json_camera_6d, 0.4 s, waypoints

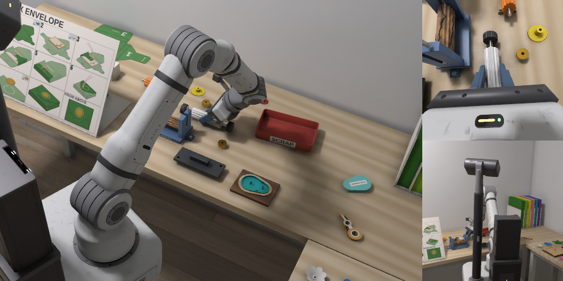R -17 -76 1754, -61 31 73, 46 -61 64, 29. Base. Camera 1205, 6 -71 -70
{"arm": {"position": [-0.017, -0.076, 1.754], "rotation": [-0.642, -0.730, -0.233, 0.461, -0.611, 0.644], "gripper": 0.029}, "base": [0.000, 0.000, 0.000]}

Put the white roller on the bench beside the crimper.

{"arm": {"position": [-0.017, -0.076, 1.754], "rotation": [-0.642, -0.730, -0.233, 0.461, -0.611, 0.644], "gripper": 0.044}, "base": [0.000, 0.000, 0.000]}
